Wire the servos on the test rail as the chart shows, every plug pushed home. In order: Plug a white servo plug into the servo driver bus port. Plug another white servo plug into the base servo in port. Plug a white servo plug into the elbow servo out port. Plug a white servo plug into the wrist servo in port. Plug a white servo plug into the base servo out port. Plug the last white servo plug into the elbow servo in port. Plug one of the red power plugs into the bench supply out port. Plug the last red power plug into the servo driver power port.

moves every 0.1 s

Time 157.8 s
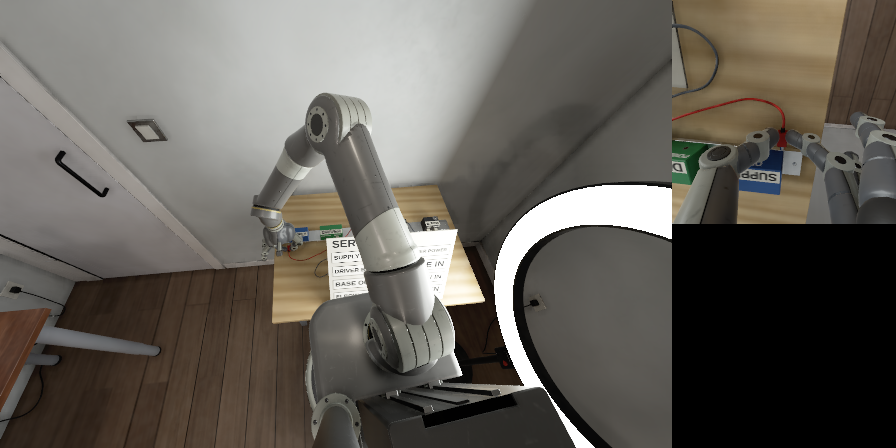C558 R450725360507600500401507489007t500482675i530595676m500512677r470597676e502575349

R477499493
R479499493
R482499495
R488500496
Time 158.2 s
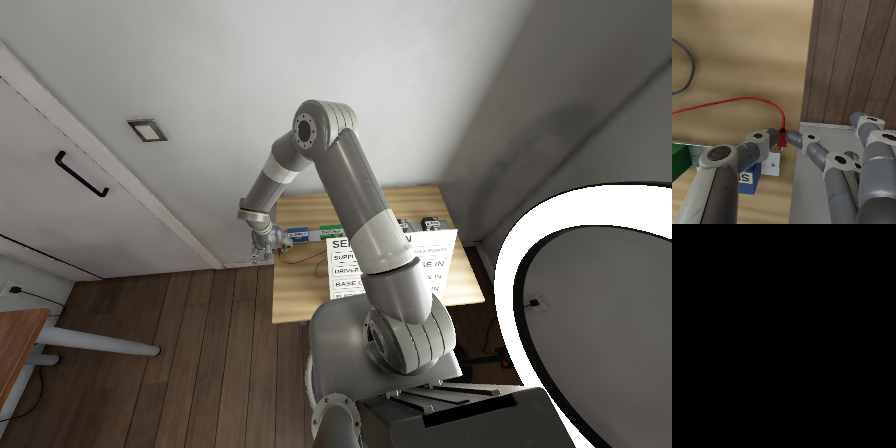C558 R442725357507600500401507489007t500482675i530595676m500512677r470597676e496577347

hold
R499499500
R500499500
hold
hold
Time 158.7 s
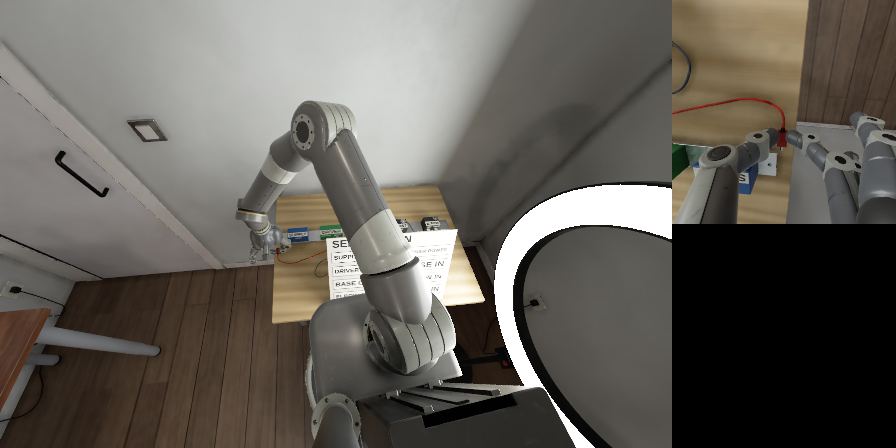C558 R441725357507600500401507489007t500482675i530595676m500512677r470597676e495577347

hold
R504500501t500520491m500473487r500499500
R510500502
R518500503
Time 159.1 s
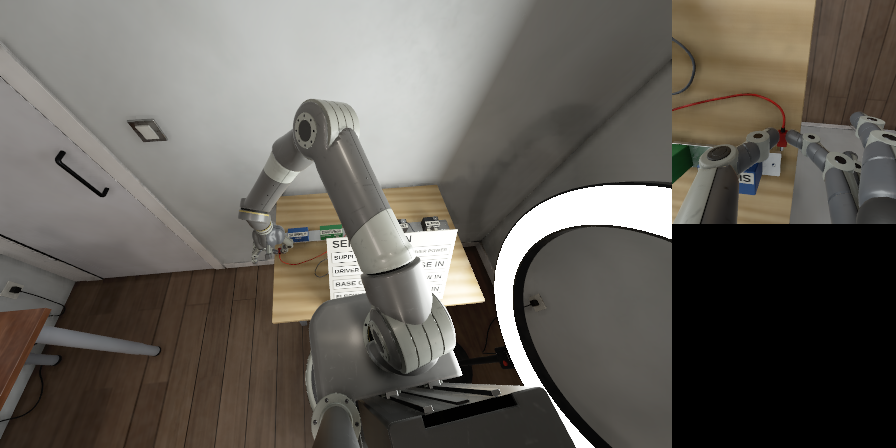C558 R444725357507600500401507489007t500482675i530595676m500512678r470596676e497576347

R525501505m500473486r500498500
R529501505e518494504
R529501506e518495504
R523500508e516496504
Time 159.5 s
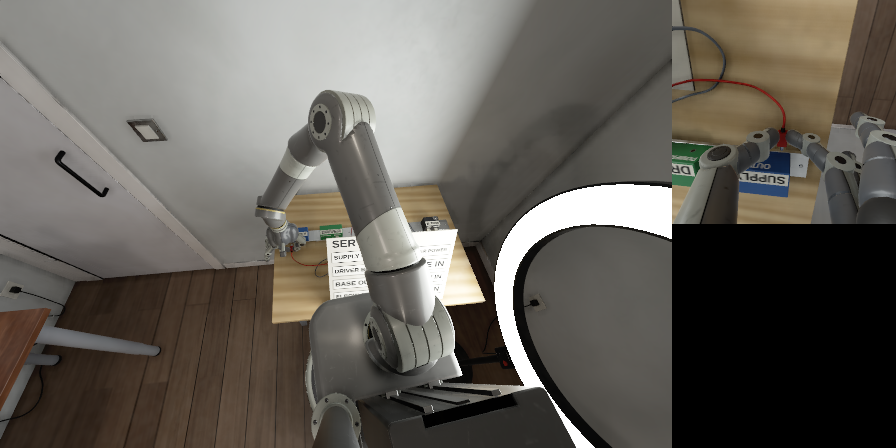C558 R456725360506600500401506489007t500482675i530595676m500512678r470594676e504573349

R518501508
R512501508
R508501506
R504500503
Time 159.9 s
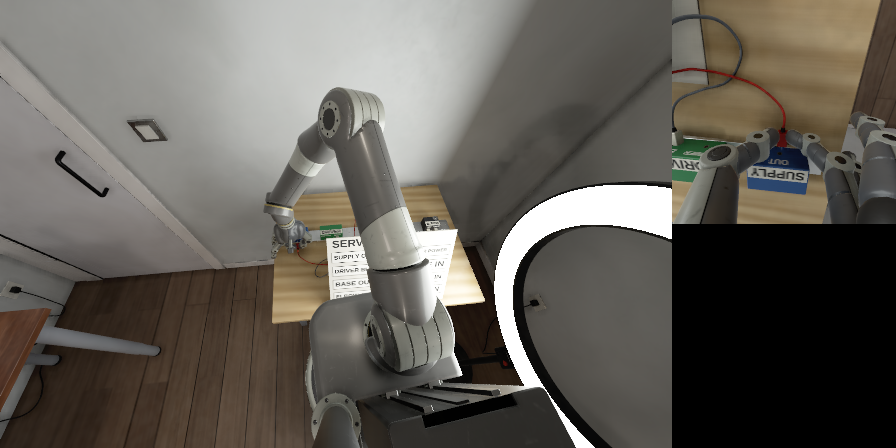C558 R461726363506600500401506489007t500482675i530595676m500512678r470594676e508573350

R502500501
hold
R500500500
hold
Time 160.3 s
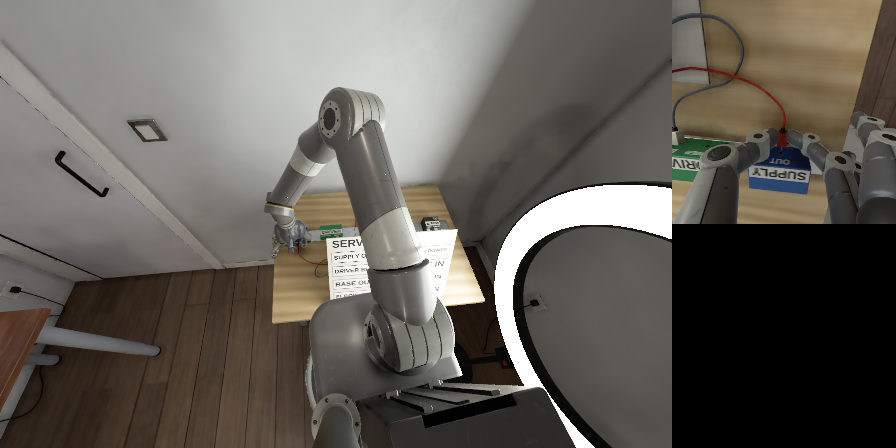C558 R461726363507600500401507489007t500482675i530595676m500512678r470594676e508573350

hold
hold
hold
R500501502
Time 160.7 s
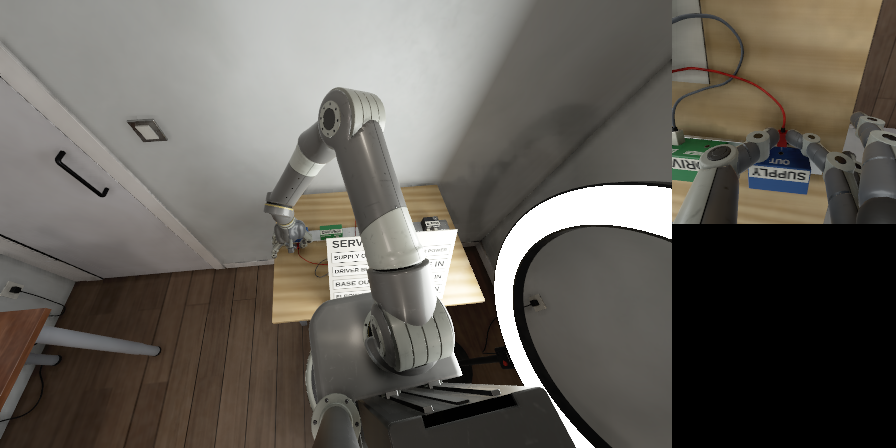C558 R461726363507600500401507489007t500482675i530595676m500512678r470594676e508573350

R500502503501500500500
hold
R500500501
hold
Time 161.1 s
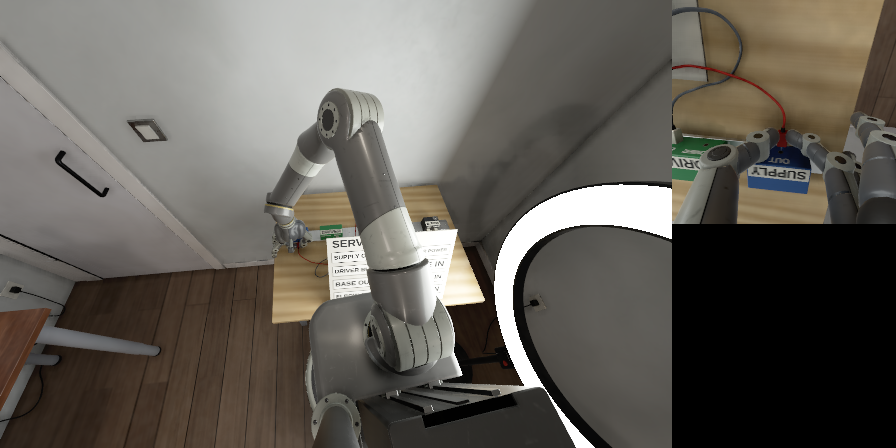C558 R461726364507600501401507489007t500482675i530595676m500512678r470594676e508574350

hold
hold
hold
hold
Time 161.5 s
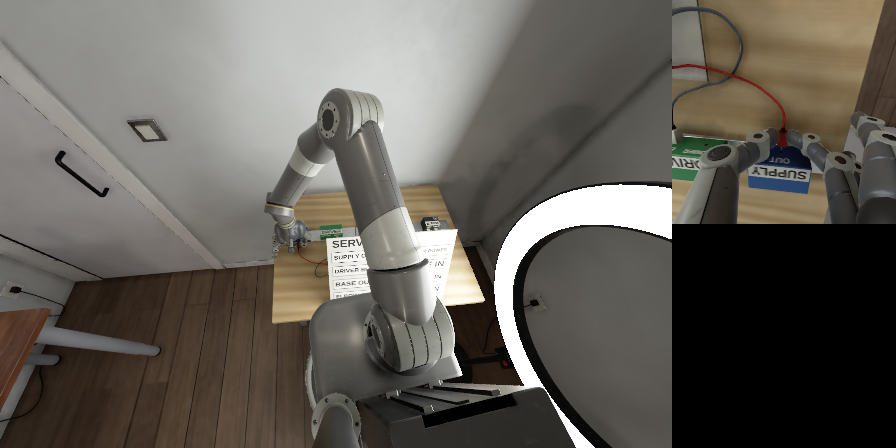C558 R461726364507600501401507489007t500482675i530595676m500512678r470594676e508574350

hold
R501499501
R501499503
R500500504
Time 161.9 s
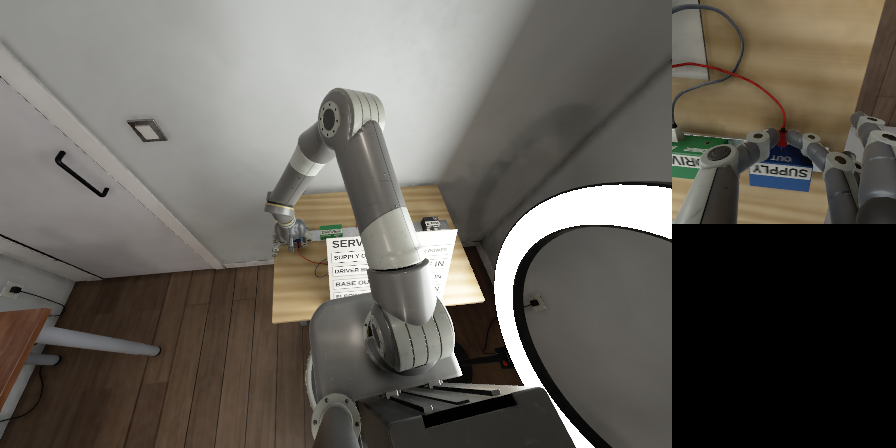C558 R461726365507600501401507489007t500482675i530595676m500512678r470594676e508574350

R499500505
R499500506
R500500507
R499500509
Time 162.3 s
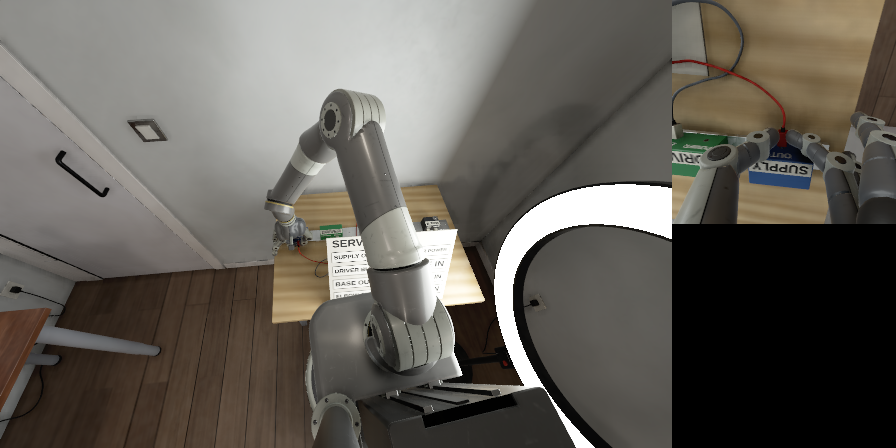C558 R461726367507600500401507489007t500482675i530595676m500512678r470594676e509574351

R499500509
R499500508
R499500506
hold
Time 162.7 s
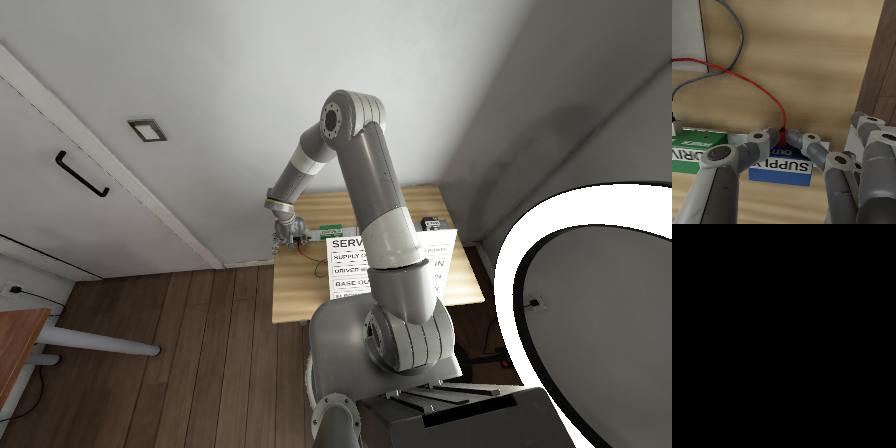C558 R461726368507600500401507489007t500482675i530595676m500512678r470594676e509575352

hold
hold
hold
R500500503
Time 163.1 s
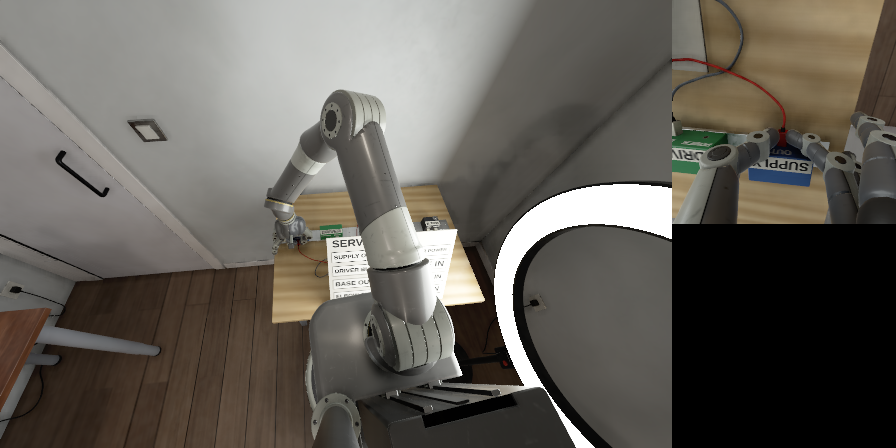C558 R461726368507600500401507489007t500482675i530595676m500512678r470594676e509575352

R500500500
R500500498
R501500497
hold
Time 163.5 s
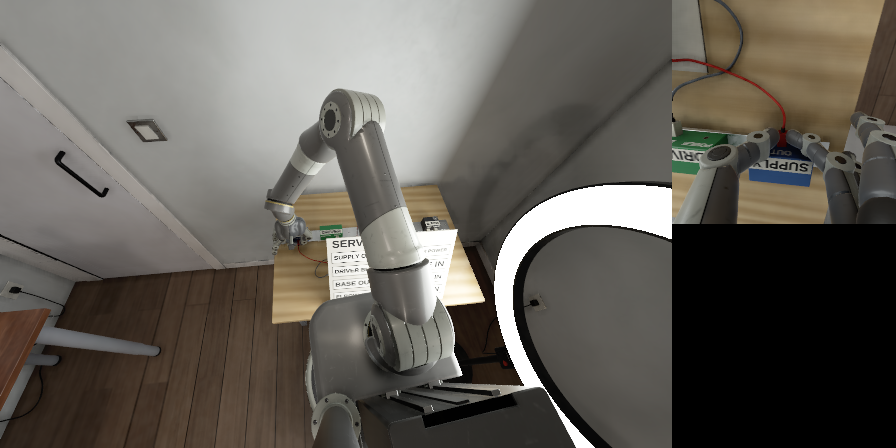C558 R461726367507600501401507489007t500482675i530595676m500512678r470594676e509574351

hold
hold
hold
hold
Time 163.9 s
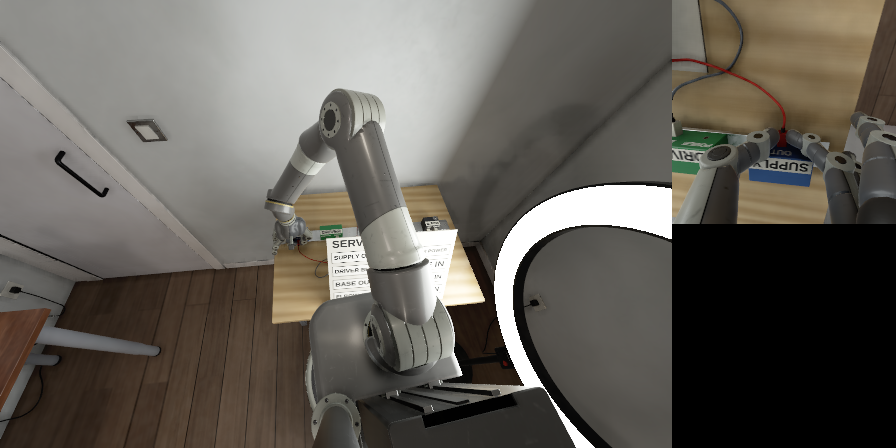C558 R461726367507600501401507489007t500482675i530595676m500512678r470594676e509574351

hold
hold
hold
hold
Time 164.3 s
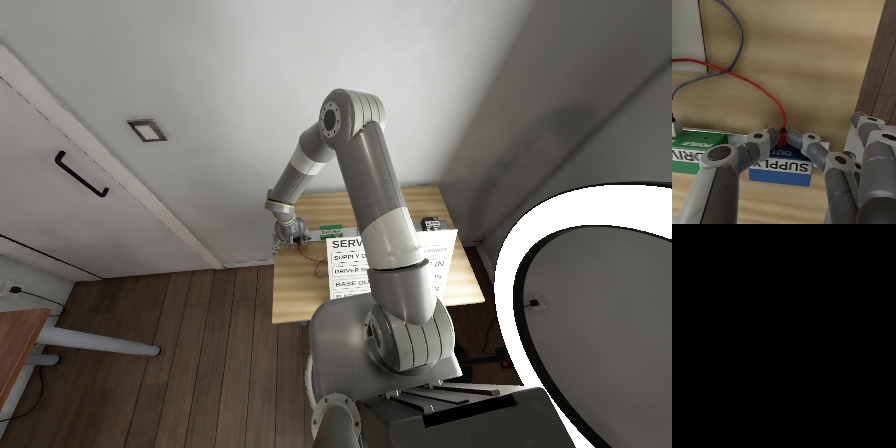C558 R461726367507600501401507489007t500482675i530595676m500512678r470594676e509574351

hold
hold
hold
hold
R500500498t500514494m500481491
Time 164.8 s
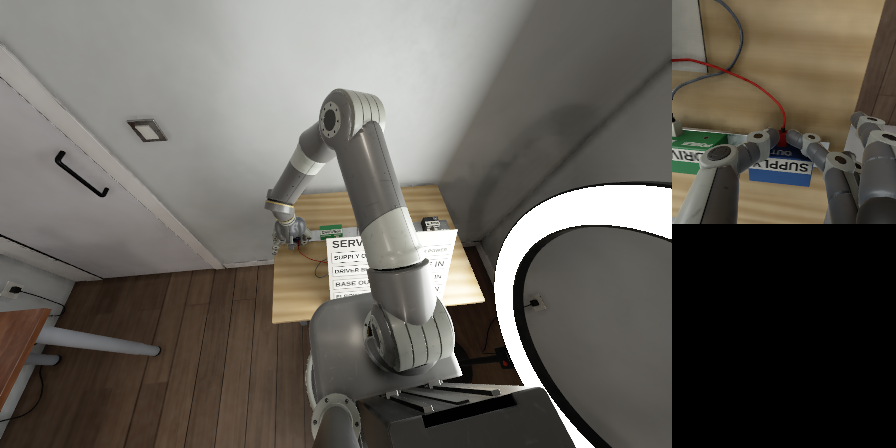C558 R461726367507600501401507489007t500482675i530595676m500512678r470594676e509574351

R500500500t500504499m500494498
R501500500t500499500m500501500
R501499500t500498500m500502500
R502496499t500497500m500503500
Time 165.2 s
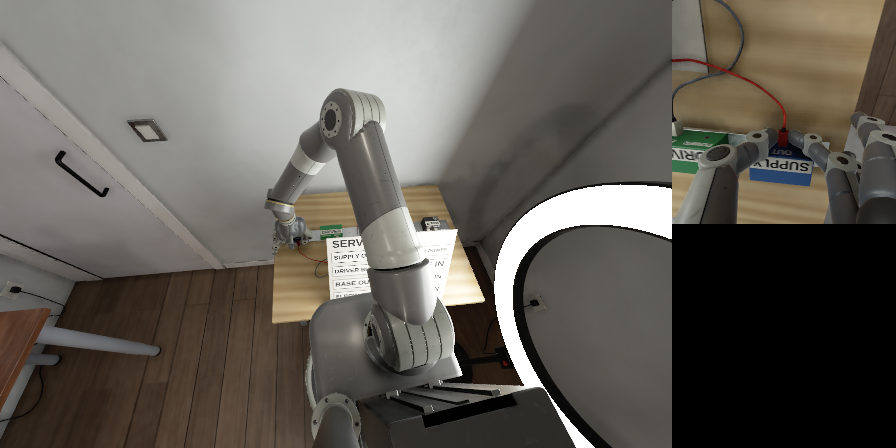C558 R462726367507600501401507489012t500480676i530595676m500516678r470594676e509574351

R502491499t500496500
R503485498t500498500i500502499m500503500r500502499
R503482498i500510495m500504500r500510495
R502484500500502500500i500519489r500516492
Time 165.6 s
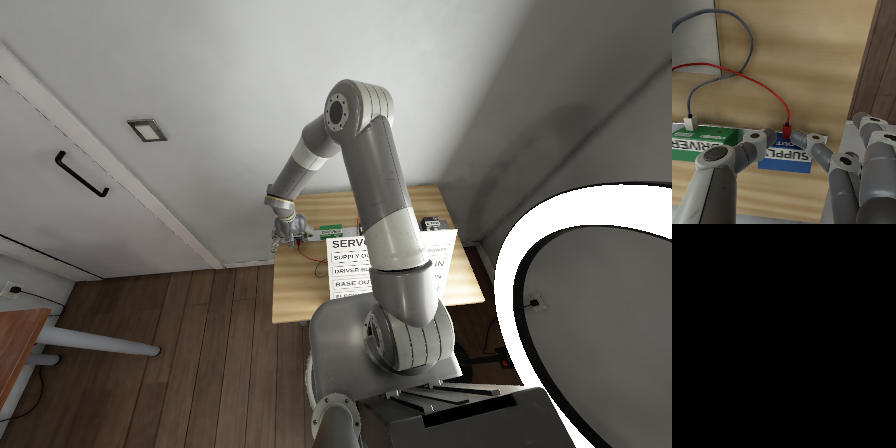C558 R463719367506600501401506489019t500478676i530601673m500519678r470600673e511569349

R503489501499505500500i500520488r500521488
R506490504499510500500i500517488
R510488507500516500500t500498500i500511492m500502500r500513490
R514489510500522501500i500507494m500502500r500508493
